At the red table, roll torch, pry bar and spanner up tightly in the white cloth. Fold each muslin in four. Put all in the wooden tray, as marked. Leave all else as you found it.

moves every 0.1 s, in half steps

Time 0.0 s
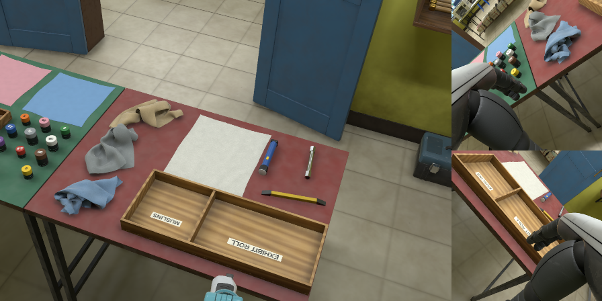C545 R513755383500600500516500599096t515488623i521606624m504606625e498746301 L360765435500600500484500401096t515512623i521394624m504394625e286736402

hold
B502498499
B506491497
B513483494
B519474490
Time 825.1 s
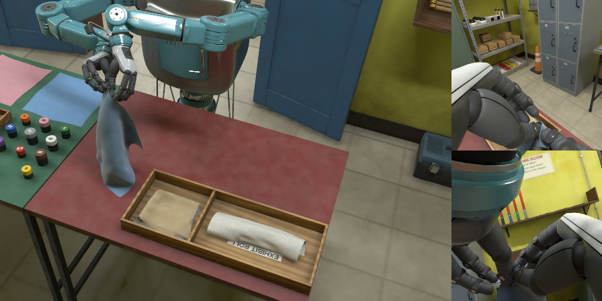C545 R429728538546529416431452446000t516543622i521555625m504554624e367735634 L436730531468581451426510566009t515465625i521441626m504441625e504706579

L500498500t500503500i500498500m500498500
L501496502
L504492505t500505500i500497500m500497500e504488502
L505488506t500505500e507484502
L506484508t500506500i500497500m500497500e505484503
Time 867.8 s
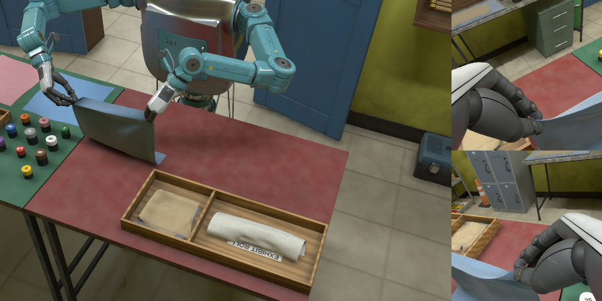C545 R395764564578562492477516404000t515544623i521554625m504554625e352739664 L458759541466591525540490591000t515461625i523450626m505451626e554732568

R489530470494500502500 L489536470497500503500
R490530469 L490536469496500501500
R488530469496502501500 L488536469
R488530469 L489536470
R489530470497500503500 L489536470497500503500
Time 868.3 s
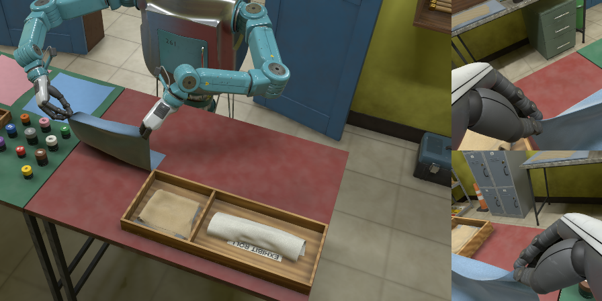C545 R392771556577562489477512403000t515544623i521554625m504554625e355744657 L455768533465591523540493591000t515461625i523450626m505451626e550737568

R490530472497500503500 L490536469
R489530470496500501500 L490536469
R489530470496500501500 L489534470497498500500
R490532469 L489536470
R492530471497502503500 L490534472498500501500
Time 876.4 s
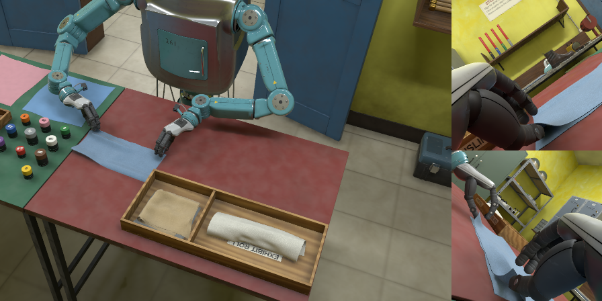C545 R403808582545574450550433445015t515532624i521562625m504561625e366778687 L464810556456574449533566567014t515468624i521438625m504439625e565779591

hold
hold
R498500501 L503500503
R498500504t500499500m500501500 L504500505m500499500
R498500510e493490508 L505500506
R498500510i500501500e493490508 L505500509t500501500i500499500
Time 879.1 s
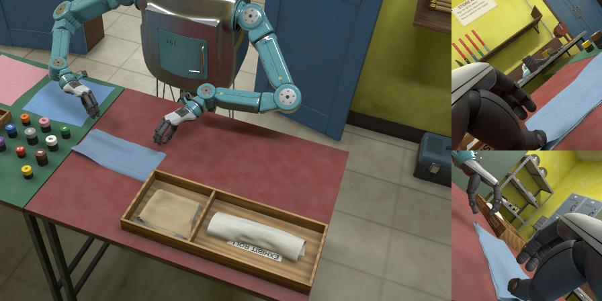C545 R401802592542577451550436442022t515529624i521565625m504565625e361768697 L463803563456581462551558564027t515474624i521432625m504432625e570770587

R501480507504506502500 L473472499511528486500i500497500m500497500
R502480509504504502500 L475474497510528484500t500503500
R503482507505504503500 L472480494507530484500t500503500i500497500m500497500
R502482506505506503500t500499500m500501500 L469488494504530486500t500503500
R501482504505506503500 L469494494504530486500i500498500m501498500e472448466
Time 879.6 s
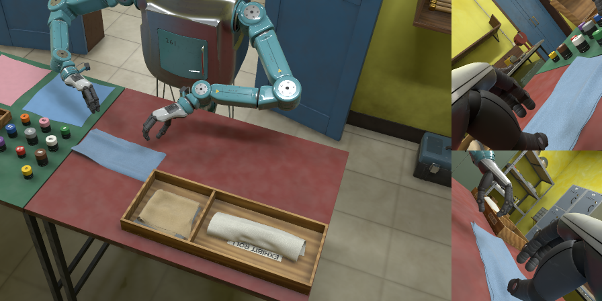C545 R401797594537580453548440436023t515528624i522566625m504565625e357760699 L456797563460589479574545551035t515478624i521428625m504428625e566757578

R502482506507504505500i500501500 L469498494503530485500t501503500i500497500m501497500e467444465
R504484505507504505500 L470500491500530484500e462442469
R504484505507506505500 L468500492502530486500t500503500i500498500m500497500e457440473
R502484506507506505500 L468500492502528486500i500498500e450432473
R501482504505506503500m500501500 L467500494502528486500t500503500i500498500m500498500e441424475
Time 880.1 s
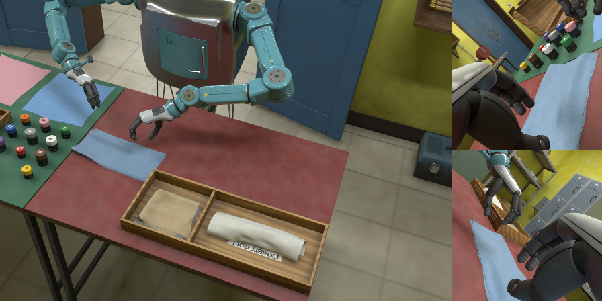C545 R402793596531584456548446430024t515527624i522567625m504566625e353749698 L448797562469594490590533529042t515482624i521425625m504424625e555742570

R501484504505506503500 L467500494502530486500i500498500m500498500e430412480
R502484506507504505500 L468500498503532485500t500503500i500497500m500498500e413392488
R504484505507504505500 L469500497502528486500m500498500e387370504
R504484505505504503500t500499500i500501500 L468500492501524489500t500501500i500499500m499500500e350350534
R501488504504504502500 L476496486500520490500t500502500i500498500m500498500e369388544
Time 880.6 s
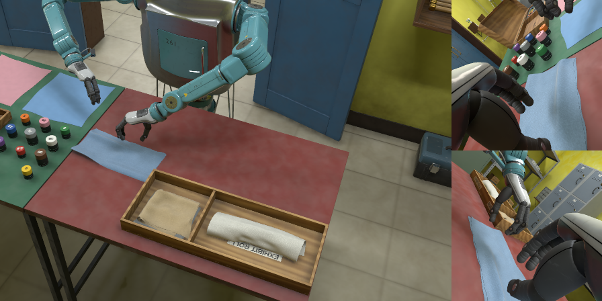C545 R402789597526588459547452426025t515527624i522567625m504567625e351742698 L439798561478598499598522504048t515485624i521421625m504422625e528712569

R501490504504504502500e500494503 L483496488498518488500m500498500e420454531
R504490502504504502500e497488500 L485506494501518489500e459500513
R503490500504504502500 L482512494500520490500t500502500i500498500m500498500e465512508
R500488503504504502500 L475516494498524488500i500499500e457524507
R501488504504504502500 L470520498497528487500t500502500i500498500m500498500e452534508
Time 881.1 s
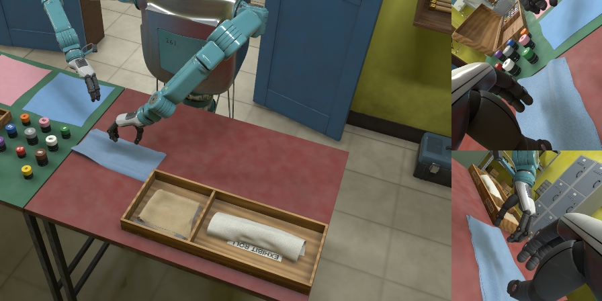C545 R403786598523590462545456422026t515527624i522567625m504567625e351739698 L434799559488599501598512485053t515487624i521419625m504419625e513708574

R501488502504502502500 L468526495497530487500e449544510
R501488502503502503500 L469526494497530487500t500502500e449550513
R503490503503502503500 L473528496496528488500i500499500m500499500e453556512
R501492502504504502500 L479526496498522491500e466552512
R500494500503502500500 L487524497499512496500e478540508
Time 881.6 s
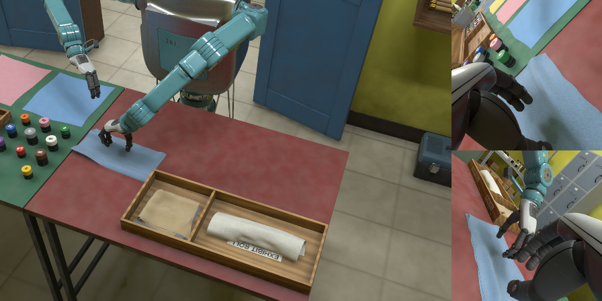C545 R403784598519591464543459420026t515527624i522567625m504567625e351738698 L428806557499600500592501460056t515489624i521418625m504417625e500722577

L494522499e493528501
L497518500e502520499
L499516498e503518497
L500514500e503516497
L500512500e503512497
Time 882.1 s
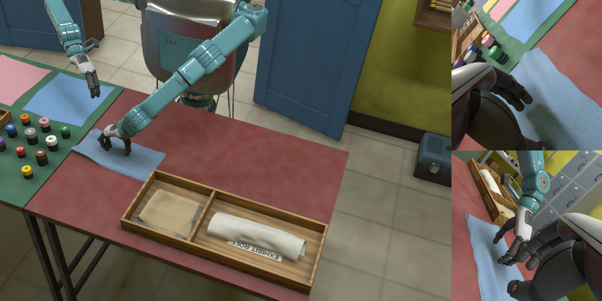C545 R403783598519591464543459420026t515527624i522567625m504567625e351738698 L427811557500600500591500459057t515489624i521417625m504417625e500728577

hold
hold
hold
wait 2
L500502500
L500506500
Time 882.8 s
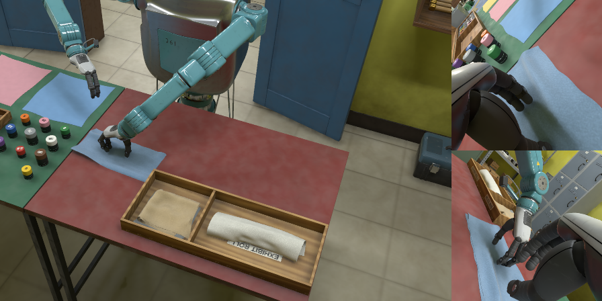C545 R403783598520591464543459420026t515527624i522567625m504567625e351738698 L427812557500600500591500459057t515489624i521417625m504417625e500728577

L500508500
L500508500
L500506500
L500508500t500498500i500501500m500501500
R500500500 Lt501495500i500502500
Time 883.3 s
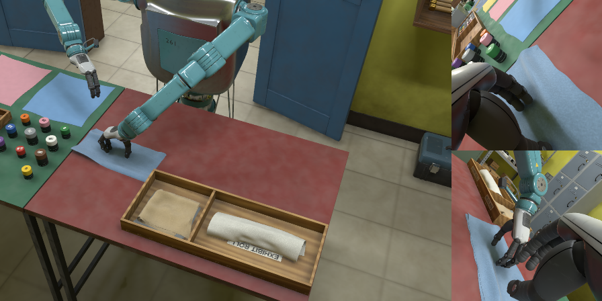C545 R403783599519591464543459420026t515527624i522567625m504567625e351738698 L427813557499600500591501459056t515489624i521418625m504418625e500730577

Lt501491500i500505500m500502500
Lt501490500i499506500m500503500
Lt500491500i499506500m500503500
Lt500493500i500506500m500504500
Lm500504500
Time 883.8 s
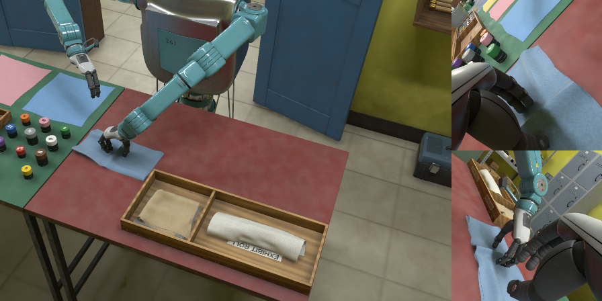C545 R403783599520591464543459420026t515527624i522567625m504567625e351738698 L427813557499600500591501459042t515479624i521423625m504421625e499730577

Lt500498500
L503508500i500503500m500502500
hold
Lt500503500i500501500
Li500501500m500501500
Lt500501500i500502500
Lt500499500
Lt501492499i500506499m500502500
Lt501486497i500510498m500504499
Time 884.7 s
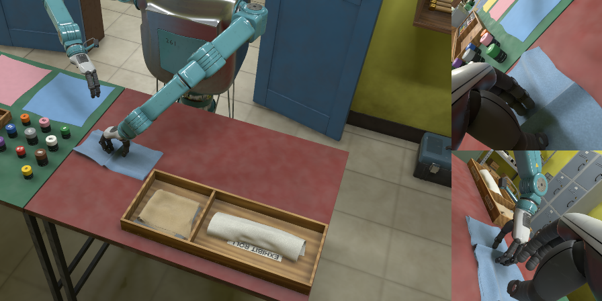C545 R403783599519591464543459420026t515527624i522567625m504567625e351738698 L427813557499600500591501459033t515476624i521428625m504426625e500730577

Lt501483496i500511498m500505499
Lt501487497i500509498m500505499
Lt500494499i500505499
L502506499t500500501i500502500
Lt500504502i500499501m500500501
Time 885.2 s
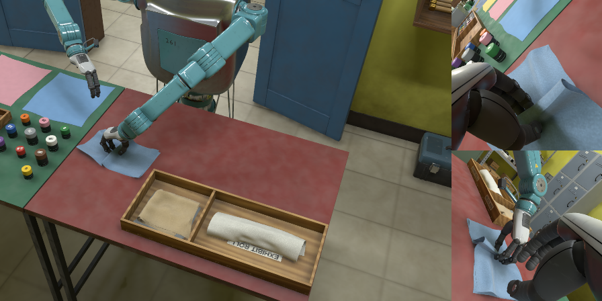C545 R403783599519591464543459420026t515527624i522567625m504567625e351738698 L427813557499600500591501459013t516463621i521438623m504432623e500730577

L503508500t500505502i500498501m500500501
Lt500505502
Li500497501m500500501
L502508499t499504501
Lt499505501i500497501
Lt499506501i500497501
L503508500t500506501m500501501
Lt500504501m500500501
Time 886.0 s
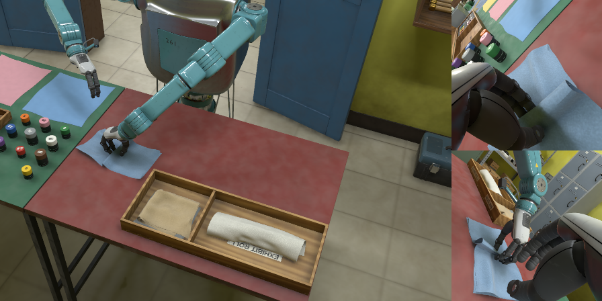C545 R403783599519591464543459420026t515527624i522567625m504567625e351738698 L427813557499600500591501459019t515469623i521436624m504433624e500730577

Lt500502501i500497501m500499501
Lt501494499i500501500m500501500
L503508500t501488497i500506499m500503499
Lt501485496i500508498m500504499
Lt501488496i500508498m500504499
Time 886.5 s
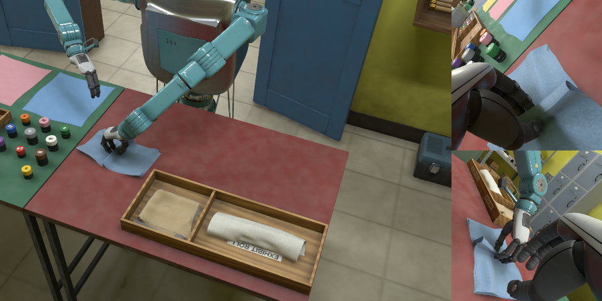C545 R403783599520591464543459420026t515527624i522567625m504567625e351738698 L427813557499600500591501459008t515460621i521439624m504436624e500730577

Lt501491497m500504499
Li499507498
hold
Lt502492498i499507498m500503500
hold
L502508499t502491497i500508498
Lt502490497i500508498m500503500
Lm500503499
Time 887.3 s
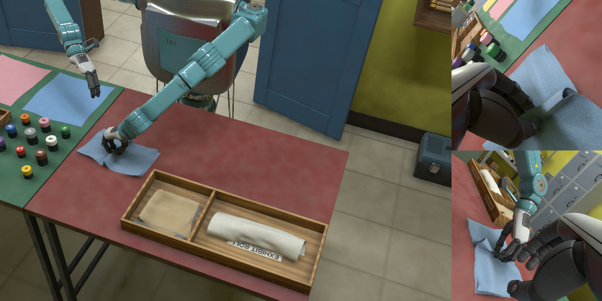C545 R403783599519591464543459420026t515527624i522567625m504567625e351738698 L427813557499600500591501459002t515458622i521441624m504439624e500730577

Li499507498
Lt502490496i499508498m500504499
L503508500
hold
Lt502489496i500509497
hold
hold
Lm500504499
L503508500
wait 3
L500498500
L503494500
L503488500
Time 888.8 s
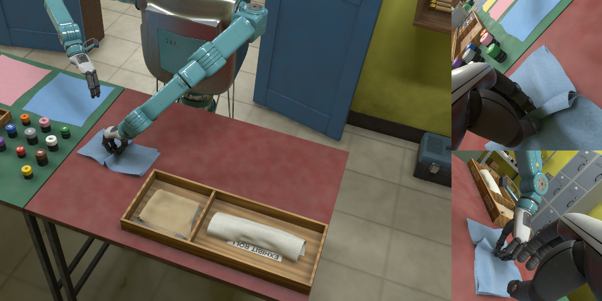C545 R403783598520591464543459420026t515527624i522567625m504567625e351738698 L427812557500600500591500459001t515458622i521443624m504442624e500729576

L502480499t502488496e509490495
L500474500e511488494
L500474500i499508497m500503499e509486495
L500474500m500504499e507482497
L500474500t502488495e507484497
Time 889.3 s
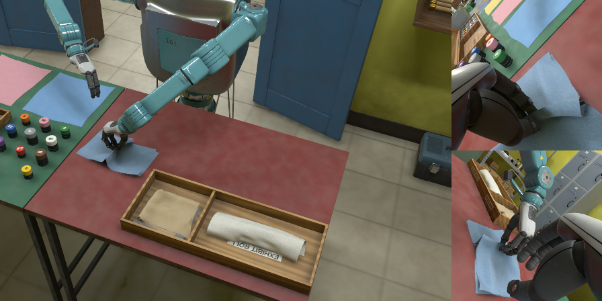C545 R403783599520591464543459420026t515527624i522567625m504567625e351738698 L427806557500600500591500459000t514458623i521443624m504442624e502725575

L502474499i500509497e507484497
L502470499e509486495
L500466500e512484496
L500464500502500499500t502487495e513484497
L501462502e512484496
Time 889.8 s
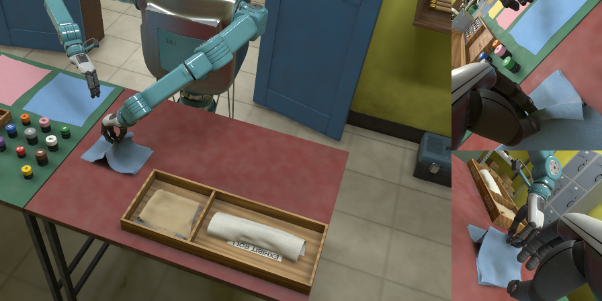C545 R403783599520591464543459420026t515527624i522567625m504567625e351738698 L428798557500600500591500459000t515458623i521444624m504442624e505720574

L500458500e515484496
L500456500i499509497e515486496
L502458499e513486497
L502458499e513486497
L500458500m500504499e513488497
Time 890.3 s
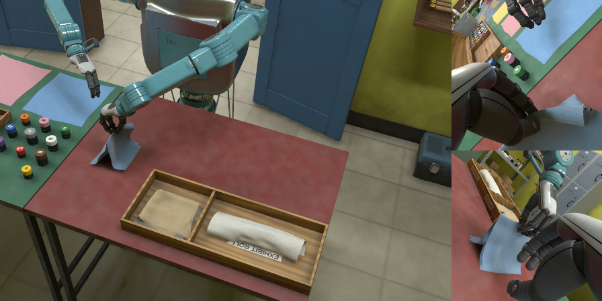C545 R403783599520591464543459420026t515527624i522567625m504567625e351738698 L428787557500600500591500459000t515458623i521444624m504442624e509716573

L500458500e512488498
L500458500m500504498e508484501
L502458499t502486494i499510496
L500458500
L500460500
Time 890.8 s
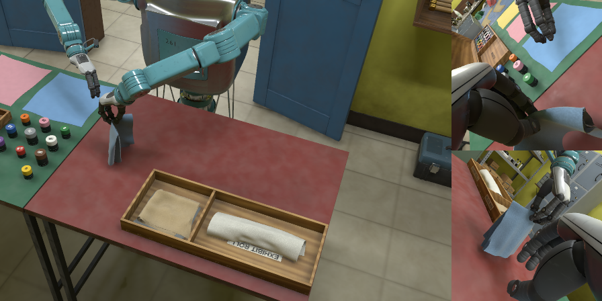C545 R403783598520591464543459420026t515527624i522567625m504567625e351738698 L428776557500600500591500459000t514458623i520444624m504443624e511712574

L500462500
L500468500
L500474500
L500484500
hold
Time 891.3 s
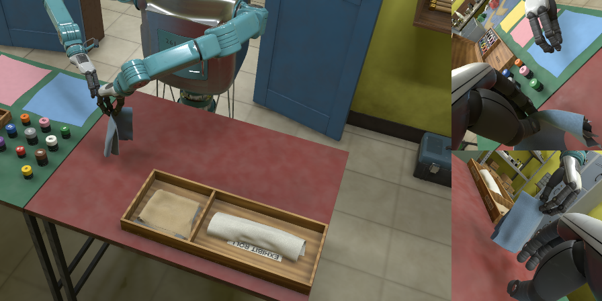C545 R403783599519591464543459420026t515527624i522567625m504567625e351738698 L428768557500600500591500459000t514458623i520444624m504443624e511708575

hold
hold
hold
hold
hold
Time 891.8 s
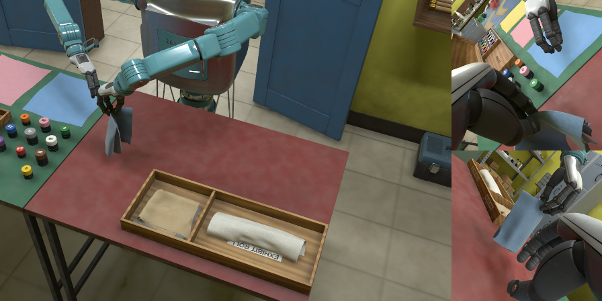C545 R403783599520591464543459420026t515527624i522567625m504567625e351738698 L428768557500600500591500459000t514458623i520444624m504443624e511708575

hold
hold
hold
hold
hold
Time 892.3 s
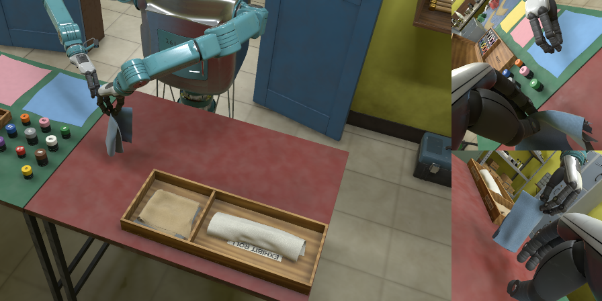C545 R403783599520591464543459420026t515527624i522567625m504567625e351738698 L428768557500600500591500459000t514458623i520444624m504443624e511708575

hold
hold
hold
hold
hold
